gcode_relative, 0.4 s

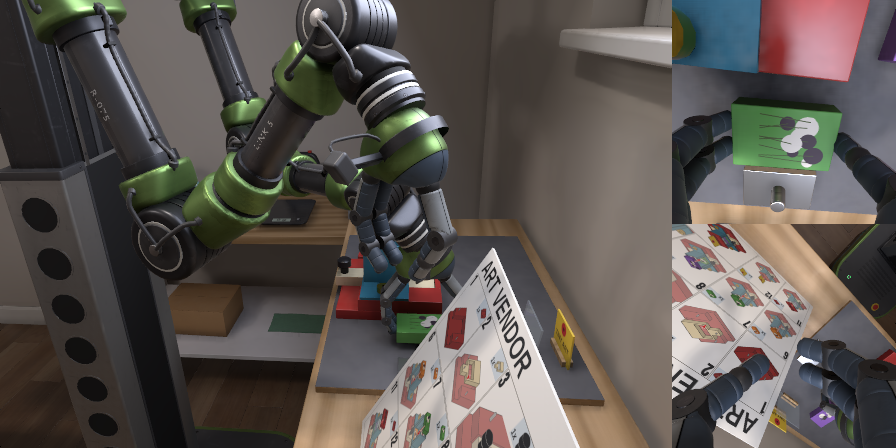R 483 -370 276, 0 0 -100, -75 67 0, 23, tips 0 -21 145, 12 19 146, -12 19 146. L 518 -144 48, -1 0 -100, 100 0 -1, 77, tips 0 48 145, 12 -47 147, -12 -47 147. Base. Camera 479 -817 506, -13 91 -39, 99 12 -5

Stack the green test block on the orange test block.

T1 G91 G1 X0.0 Y0.0 Z0.0 A0.0 B0.0 C0.0 S23.0
T2 G91 G1 X28.5 Y50.4 Z46.9 A-0.1 B-0.1 C21.7 S62.4
T2 M100 (index) 0.0 1.3 0.1
